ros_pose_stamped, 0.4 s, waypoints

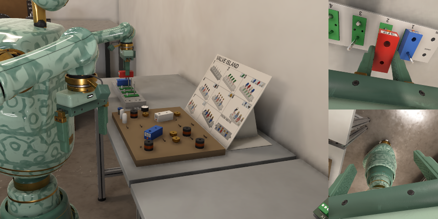R 311 -340 182, 0 0 -100, -50 -86 0, 110. L 245 652 97, 0 0 -100, -37 93 0, 31. Base. Camera 531 -1057 520, -5 94 -34, 100 6 3
right_pose: {position: {x: 0.3106, y: -0.3404, z: 0.1820}, orientation: {x: -0.965, y: 0.261, z: -0.001, w: 0.001}}
right_gripper: {position: 0.1100}
left_pose: {position: {x: 0.2450, y: 0.6524, z: 0.0972}, orientation: {x: 0.189, y: -0.982, z: -0.001, w: 0.001}}
left_gripper: {position: 0.0311}
base: {forward: 0.0000, left: 0.0000, turn_left: 0.000}

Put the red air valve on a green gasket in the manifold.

right_pose: {position: {x: 0.3109, y: -0.3406, z: 0.1818}, orientation: {x: -0.965, y: 0.261, z: -0.001, w: 0.001}}
left_pose: {position: {x: 0.2445, y: 0.6529, z: 0.0523}, orientation: {x: 0.189, y: -0.982, z: -0.001, w: 0.000}}
left_gripper: {position: 0.0007}
base: {forward: 0.0000, left: 0.0001, turn_left: 0.000}
